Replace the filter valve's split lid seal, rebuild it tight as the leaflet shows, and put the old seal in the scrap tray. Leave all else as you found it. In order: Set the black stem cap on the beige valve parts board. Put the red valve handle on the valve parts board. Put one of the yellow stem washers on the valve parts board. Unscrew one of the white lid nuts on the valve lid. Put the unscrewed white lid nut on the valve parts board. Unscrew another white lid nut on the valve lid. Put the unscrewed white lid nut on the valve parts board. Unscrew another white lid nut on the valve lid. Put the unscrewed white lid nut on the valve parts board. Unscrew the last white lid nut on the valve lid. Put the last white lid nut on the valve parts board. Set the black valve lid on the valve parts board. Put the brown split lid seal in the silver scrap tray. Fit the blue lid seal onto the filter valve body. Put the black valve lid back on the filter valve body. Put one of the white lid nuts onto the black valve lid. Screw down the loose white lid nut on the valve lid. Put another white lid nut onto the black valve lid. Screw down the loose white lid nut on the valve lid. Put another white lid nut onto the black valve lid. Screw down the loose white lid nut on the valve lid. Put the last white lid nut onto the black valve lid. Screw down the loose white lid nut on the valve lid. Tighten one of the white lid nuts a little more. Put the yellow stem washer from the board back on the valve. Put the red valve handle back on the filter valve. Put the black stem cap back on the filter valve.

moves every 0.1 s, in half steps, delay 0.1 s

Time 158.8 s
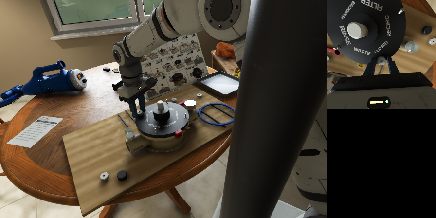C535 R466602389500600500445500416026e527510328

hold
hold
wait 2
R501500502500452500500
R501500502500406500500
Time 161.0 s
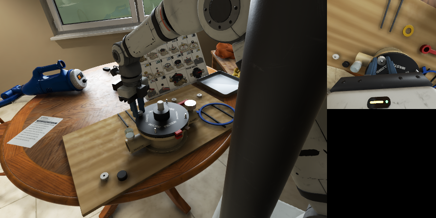C535 R466602389500600500534500594025e527510328

R503500501501388502500
R503500501502390499500
R503500501502390499500
R503500501503388501500
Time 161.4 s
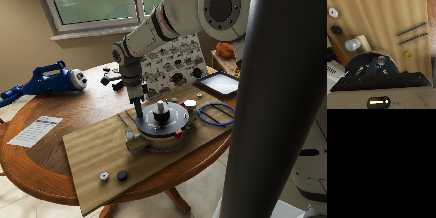C535 R466602389500600500454500589025e527510328

R503500501503388501500
R503500501503388501500
R503500501503388501500
R501500502501388502500
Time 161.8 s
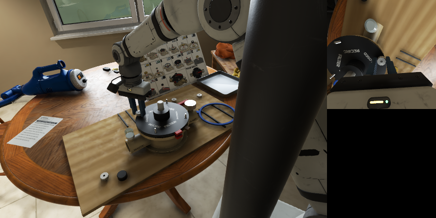C535 R466602389500600500403500525025e527510328

R501500502501388502500
R501500502501396502515
R501500502501434502508
R501500502501476502500
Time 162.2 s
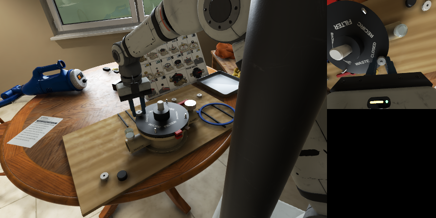C535 R466602389501600500414501448030e527510328

hold
hold
hold
R500498500500546500500
